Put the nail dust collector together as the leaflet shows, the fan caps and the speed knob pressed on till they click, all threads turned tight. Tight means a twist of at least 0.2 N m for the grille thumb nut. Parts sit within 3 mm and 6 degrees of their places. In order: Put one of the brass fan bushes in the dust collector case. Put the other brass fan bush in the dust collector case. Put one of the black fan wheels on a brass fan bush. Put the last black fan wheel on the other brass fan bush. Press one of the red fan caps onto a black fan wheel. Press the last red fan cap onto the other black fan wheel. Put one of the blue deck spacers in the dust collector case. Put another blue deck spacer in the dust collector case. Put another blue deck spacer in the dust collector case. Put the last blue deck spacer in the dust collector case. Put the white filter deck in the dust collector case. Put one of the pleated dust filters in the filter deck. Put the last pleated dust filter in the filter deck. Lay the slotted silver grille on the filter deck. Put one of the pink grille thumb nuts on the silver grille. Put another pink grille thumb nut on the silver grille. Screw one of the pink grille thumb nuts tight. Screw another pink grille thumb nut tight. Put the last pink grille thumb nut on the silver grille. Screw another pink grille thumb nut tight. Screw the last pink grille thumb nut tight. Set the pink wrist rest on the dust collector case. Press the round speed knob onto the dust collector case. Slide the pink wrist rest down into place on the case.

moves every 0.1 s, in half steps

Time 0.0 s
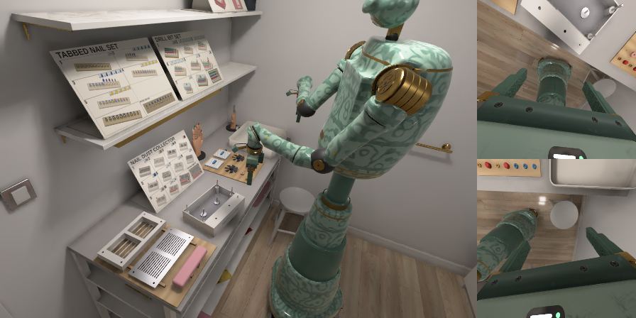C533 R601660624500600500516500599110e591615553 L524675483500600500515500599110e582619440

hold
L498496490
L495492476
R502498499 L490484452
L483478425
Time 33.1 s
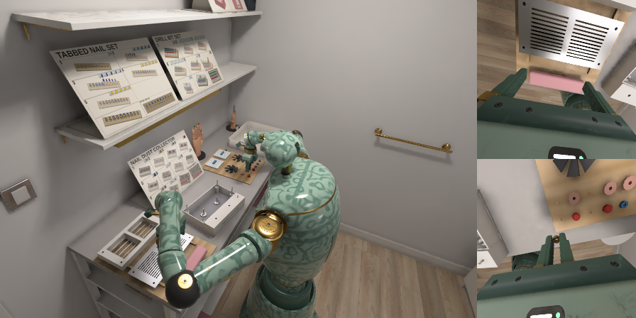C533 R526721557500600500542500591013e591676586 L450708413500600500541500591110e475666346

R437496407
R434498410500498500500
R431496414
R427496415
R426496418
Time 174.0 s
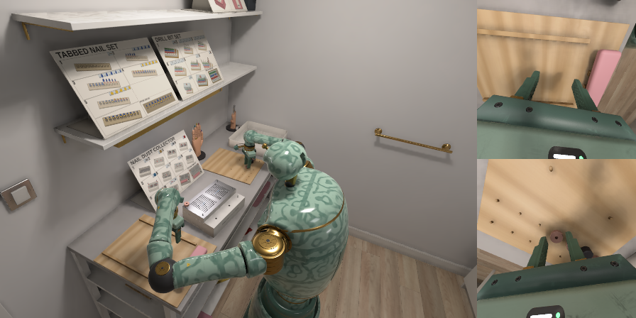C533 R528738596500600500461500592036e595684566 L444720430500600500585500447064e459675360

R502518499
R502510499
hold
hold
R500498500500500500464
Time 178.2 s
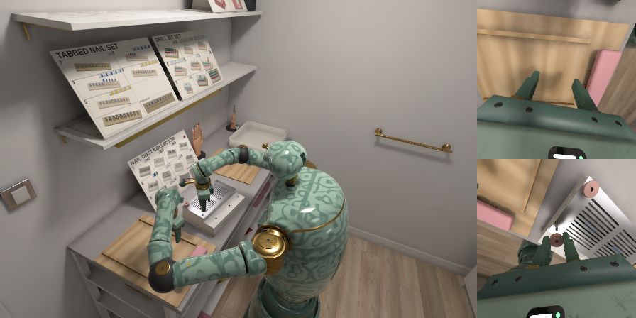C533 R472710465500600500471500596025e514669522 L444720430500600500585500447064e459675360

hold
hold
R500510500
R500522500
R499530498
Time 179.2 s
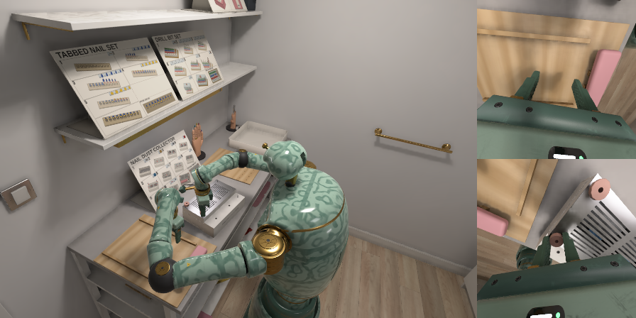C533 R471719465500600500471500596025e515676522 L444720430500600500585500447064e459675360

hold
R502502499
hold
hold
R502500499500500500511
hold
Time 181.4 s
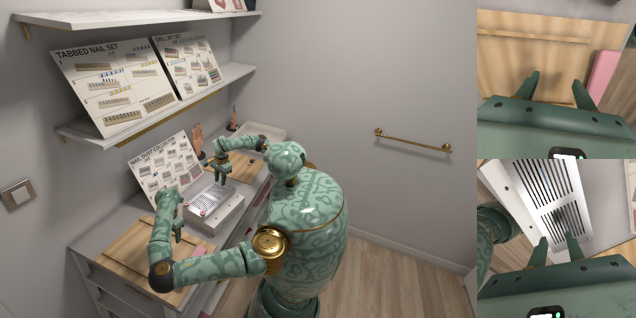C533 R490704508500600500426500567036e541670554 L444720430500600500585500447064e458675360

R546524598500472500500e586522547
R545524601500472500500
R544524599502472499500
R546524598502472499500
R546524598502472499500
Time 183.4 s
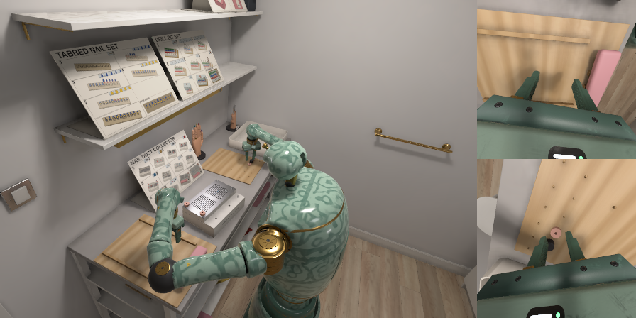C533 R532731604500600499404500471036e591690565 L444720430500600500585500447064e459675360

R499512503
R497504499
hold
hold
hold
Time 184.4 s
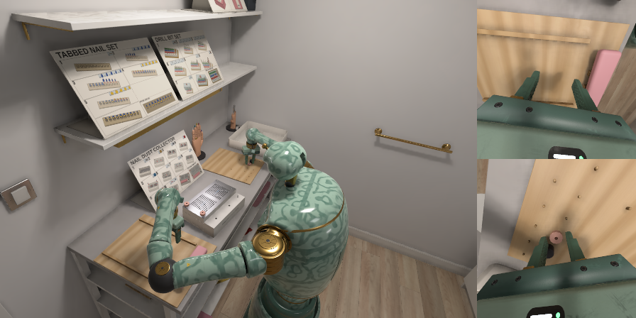C533 R532739605500600500405500470036e591694564 L444720430500600500585500447064e458675360

R502516499
R500510500
hold
hold
R502498499500500500464
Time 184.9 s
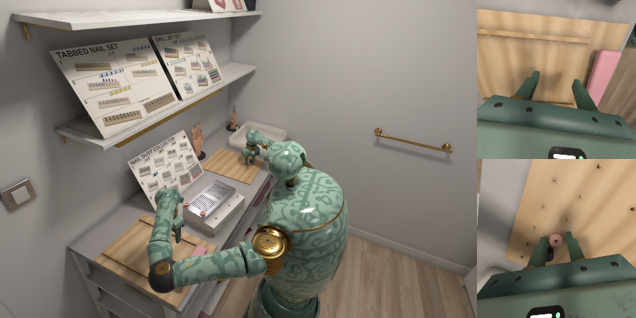C533 R532741605500600500405500470036e591695563 L444720430500600500585500447064e458675360

hold
hold
hold
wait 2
R499484498 L501488508500490500500
R500468494501498502500 L504476520500476500471
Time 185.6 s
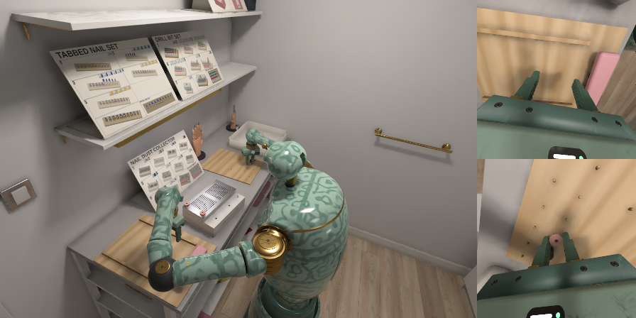C533 R532739605500600500405500470025e591695564 L444719431500600500587500451062e458674361

R495456476500484500500 L506472536500460500500
R488454455500470500500 L510472552500446500500
R482460445500460500500 L510476558500432500500
R484470444497456499500 L510480558501424502500
R483474442497456499500 L512482562501420502500
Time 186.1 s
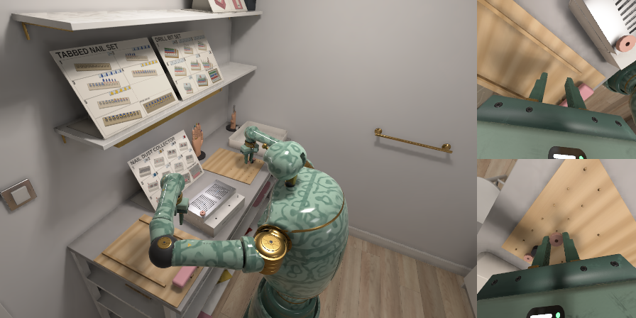C533 R529729593500600500418500443025e594691565 L446713445500600500600500506035e456665373

R481476437498454501500 L512480568501418502500
R478476429498454501500 L512482573502418499500
R478474423497454499500 L513482575503418501500
R475472417499454498500 L511486571503418501500
R475472415500454500500 L513488564503420501500
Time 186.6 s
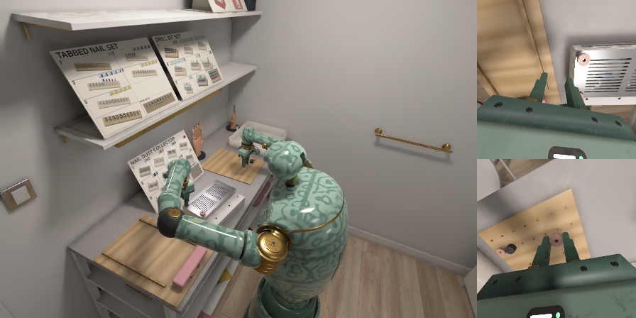C533 R523723576500600501445501417025e592689565 L449709463500600500574500568035e458654392

R473472412498454501500 L512490556501420502500
R473472412498454501500e467486504 L509494550501424502500
R472472414498454501500e464476506 L507504551503442501500
R471470412497454499500e459470506 L509512550502464499500
R473470412497454499500e452468504 L506514532502484499500
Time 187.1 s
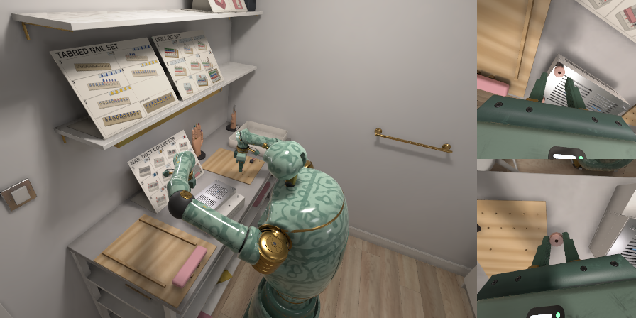C533 R516716553500600500484500401025e583684566 L451709477500600499524501597035e463650407

R474472413498454501500e451470502 L503512512
R475474415498456501500e448474499 L500508500
R475474422500456500500e447476497 L502502499501500502500
R479478431500454500500e448478493 L502500499
R480482435498454501500e451480492
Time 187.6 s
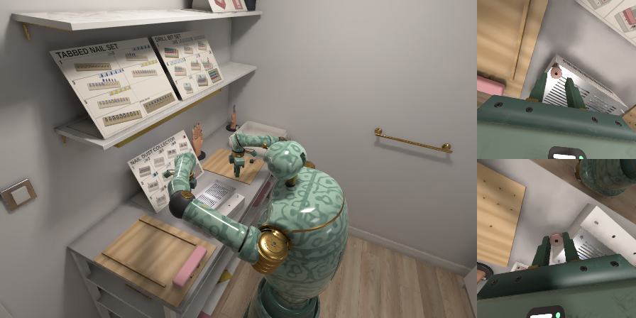C533 R509709531500600501529500404025e569677566 L451711479500600500522500598035e464651408

R482484438498458501500e453482491
R484490444500460500500e454488488
R485498446500468500500e459492489
R487504451498476501500e462496487
R493510471498486501500e479502491
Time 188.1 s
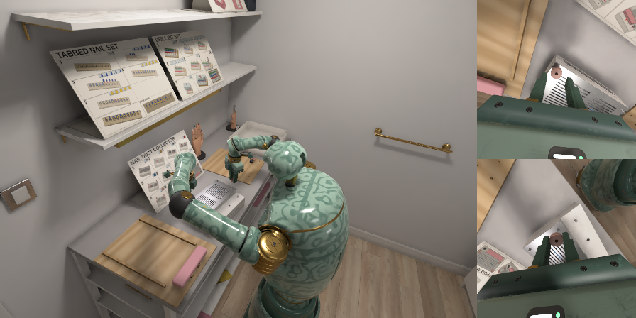C533 R505709517500600500556500417025e558674563 L451711479500600500522500598035e463651408

R496510491
R501508497
hold
hold
R500498500
R501500502 L502500499
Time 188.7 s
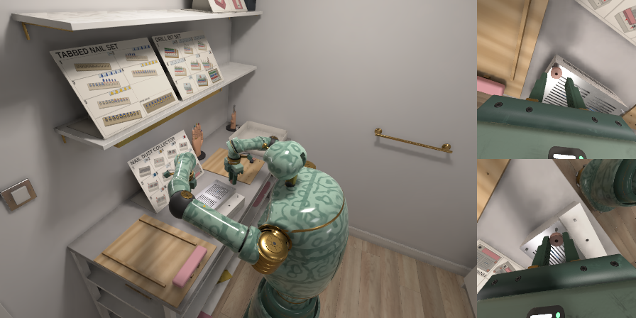C533 R504710516500600500557500418025e557675562 L451711479500600500522500598035e464651408

R500508500 L500510500
R502520499 L499522498
R501526497 L499528498
R502528499 L499526498
R502522499 L500520500
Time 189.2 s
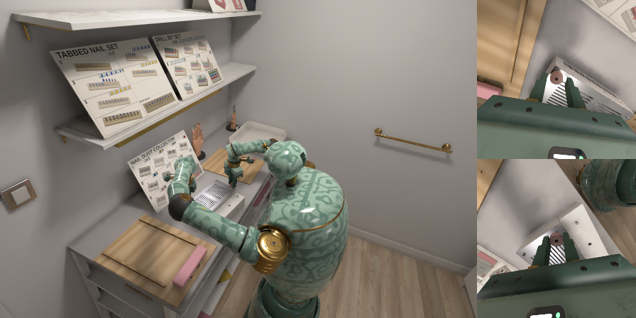C533 R504715516500600500557500418025e558679562 L451716479500600500522500598035e463654408

R502516499 L500516500
R500512500 L502510499
R500512500
hold
R501502497
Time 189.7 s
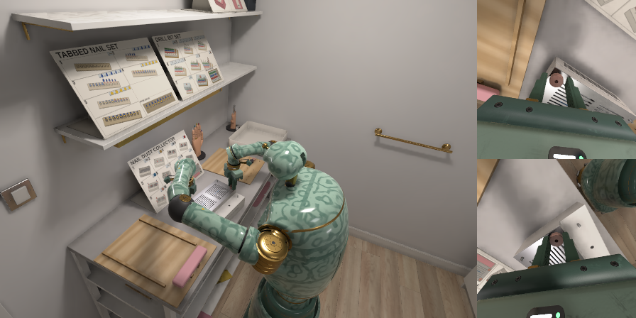C533 R504719516500600500557500418025e558682562 L451719479500600500522500598035e463655408

hold
L500498500500500500485
hold
hold
L502500499
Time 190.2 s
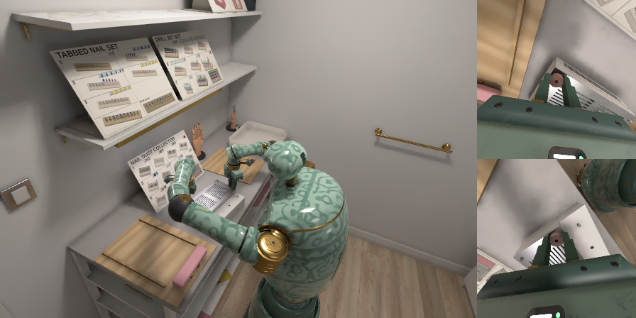C533 R504719516500600500557500418025e558682562 L451719479500600500522500598024e463655408

R502498499500522500506 L502500499500524500500
R502498499500562500500 L502500499500564500500
R502498499500592500500 L502500499499594498500
R502498499500602500500 L502500499499606498500
R502498499500604500500 L502500499499606498500
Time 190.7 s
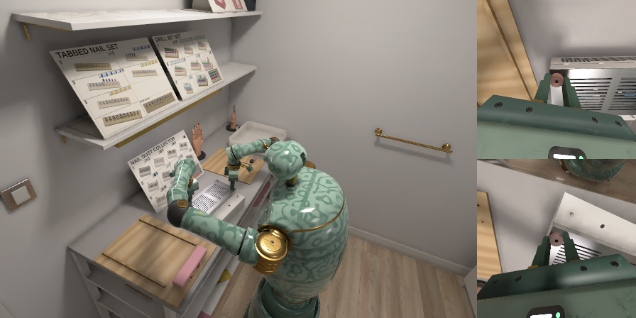C533 R504719516500600500502500400025e559677563 L451719478500600500573500569023e461660408

R502498499500604500500 L503500501500606500500
R501498497499604498500 L503500501500606500500
R501498497499602498500 L503500501499604498500
R501498497500602500500 L503500501499606498500
R501498497500602500500 L503500501500606500500
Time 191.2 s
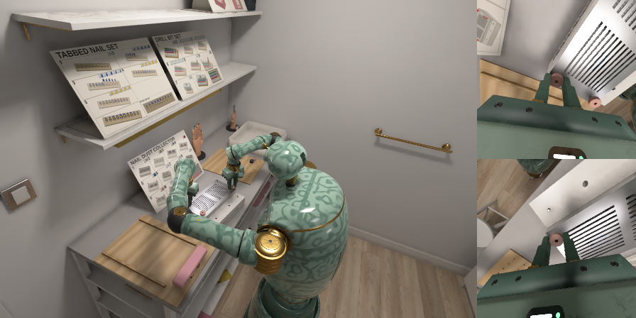C533 R504719516500600500415500448025e559670563 L450719478500600500595500469023e461668408

R501498497500604500500 L503500501500606500500
R501498497500604500500 L503500501500606500500
R501498497500604500500 L504500500500608500500
R501498497498602501500 L504498500499606498500
R501498497500602500500 L504498500499604498500e506534510
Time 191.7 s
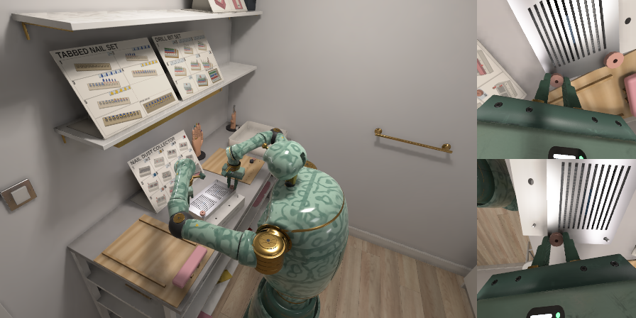C533 R505719517500600500408500539025e560663563 L450719478500600500528500404023e461675408

R501498497500604500500 L504498500499606498500
R501498497500602500500 L504498500499606498500
R501498497500602500500 L504498500499606498500
R499498498500602500500 L504498500500606500500
R499498498500602500500 L504498500500606500500
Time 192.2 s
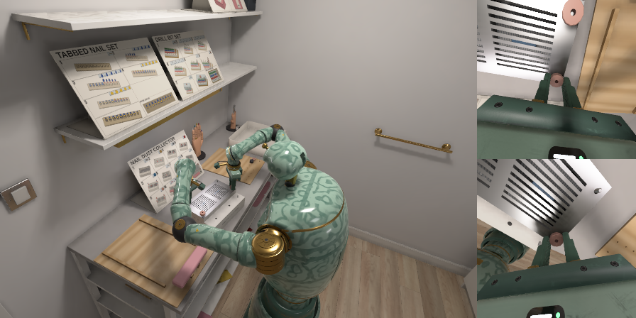C533 R505719516501600500478500597025e560657562 L450719479499600500437500422023e463683411

R499498498500602500500 L504498500499582498500
R499498498501604502500 L504498500499542498500
R499498498501580502500
R499498498498540501500
hold
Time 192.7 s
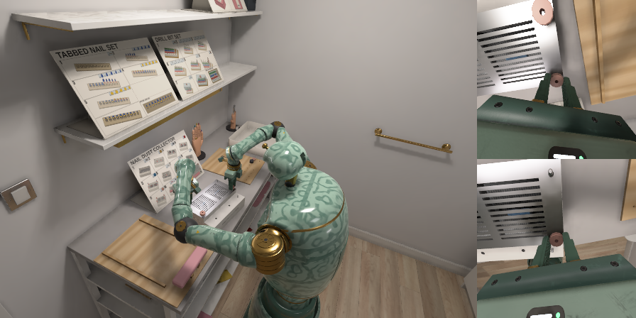C533 R505719516500600500541500591025e560652561 L450719479500600500418500443023e464686412

hold
R501498497501454502510 L504498499500454500511
R501498497501408502500 L504498499500408500500
R502500499500386500500 L502498499500386500500
R501500502500386500500 L502500499502386499500
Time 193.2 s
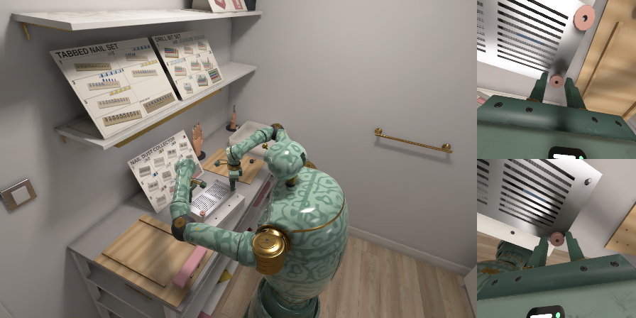C533 R505719516500600500480500598035e560655562 L451719479500600500467500405034e463681410

R501500502500386500500 L502500499502386499500
R502498499500386500500 L502498499500386500500
R501498497500388500500 L500496500501386502500
R500500500501388502500 L500498500501388502500
R500500500501388502500 L499498498502390499500
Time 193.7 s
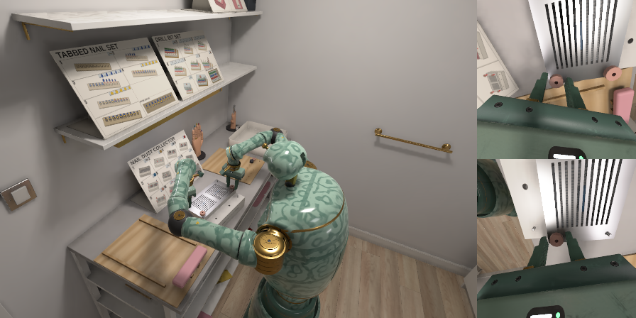C533 R504719516500600500409500542035e560662563 L451719479499600500557500418034e461673408

R502500499500386500500 L500498500502388499500
R502498499500388500500 L502498499500388500500
R502498499500388500500 L502498499500388500500
R502500499501388502500 L501498497500388500500
R500500500501388502500 L501498497502386499500
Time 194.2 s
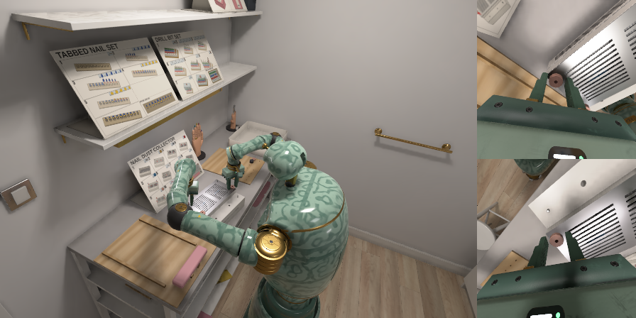C533 R505719516500600500424500435035e560669563 L451719479500600500598500518034e461664408

R500500500500388500500 L500498500503386501500
R500498500500386500500e494534496 L500498500501386502500
R502498499500386500500 L502498499500388500500
R502500499501388502500 L502498499502390499500
R501500497501388502500 L499498498503388501500
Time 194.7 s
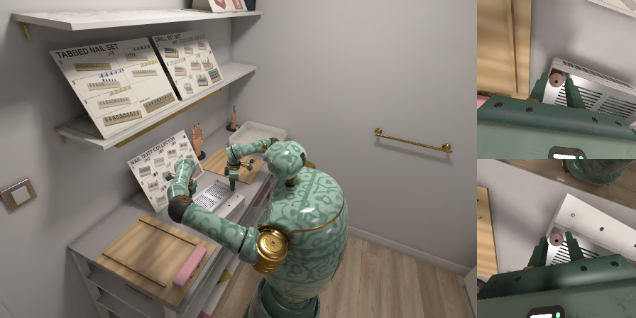C533 R505719516500600500519500402035e559678563 L451719479500600500534500594034e462656408

R501500497500390500500 L501500497501388502500
R500500500500388500500 L502500499500388500500
R500500500500394500500 L500498500502392499500
R500498500500420500500 L500498500503420501500
R502498499500456500485 L502498499500458500486
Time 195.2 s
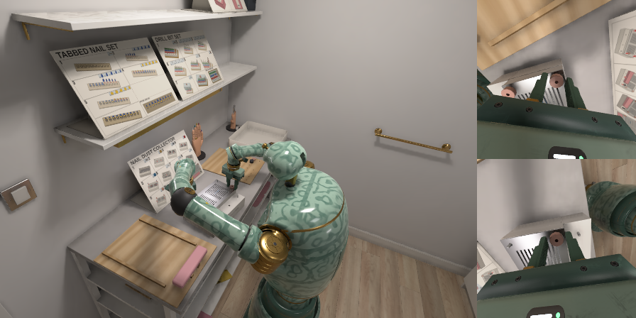C533 R504719516500600499587499451034e558685561 L451719479500600500449500586034e465649410

R502500499500520500500 L502498499500520500500
R502500499502576499500e501484504 L502498499500576500500
R502500499502604499500 L502498499500602500500
R502500499500608500500 L502498499499606498500
R502500499500608500500 L502498499499608498500
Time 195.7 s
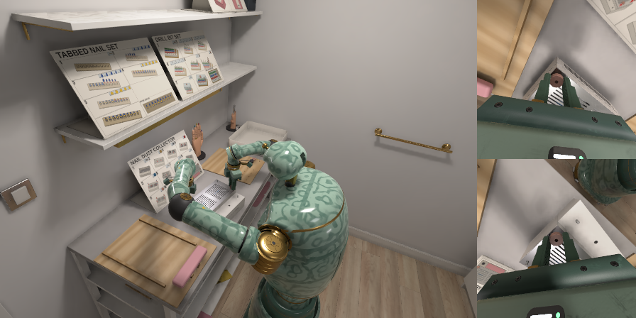C533 R504719516500600500533500406025e558680562 L451719479500600500519500598024e463654409

R502500499500608500500 L502498499499608498500
R502500499500606500500 L502498499500608500500
R502500499500606500500 L502498499500606500500
R502500499500608500500 L502498499498606501500
R502500499500606500500 L502498499497606499500
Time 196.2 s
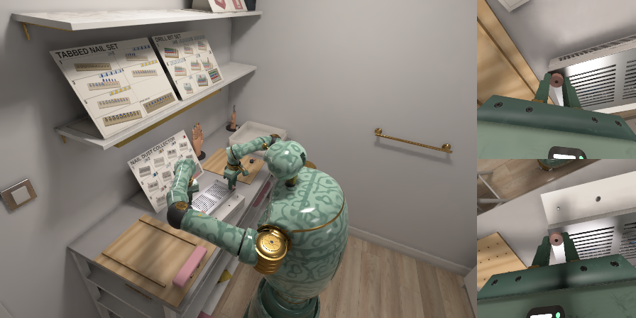C533 R504719516500600500440500420025e559672563 L450719479500600500592500539024e461662407

R501500497499604498500 L503498501499606498500
R501500497499606498500 L503498501500608500500
R501500497500606500500 L503498501500606500500
R501500497500606500500 L503498501500606500500
R501500497500606500500 L503498501500606500500
